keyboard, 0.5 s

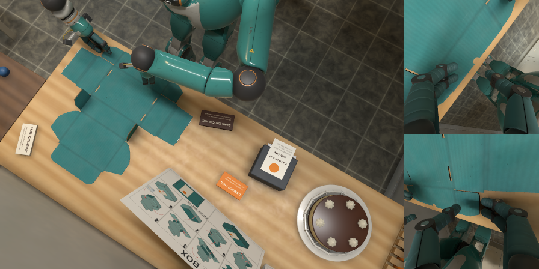R -372 1079 558, 42 86 -27, -72 50 47, 37, tips 0 -29 146, 12 25 146, -12 25 146. L -198 1044 469, -12 94 31, -7 -32 95, 49, tips 0 34 146, 12 -33 147, -12 -33 147. Base. Camera 1105, -1 98 21, 100 1 0

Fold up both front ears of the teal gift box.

R> z7 index 0 3 1 middle 0 2 1 L> d1 f39 w5 e1
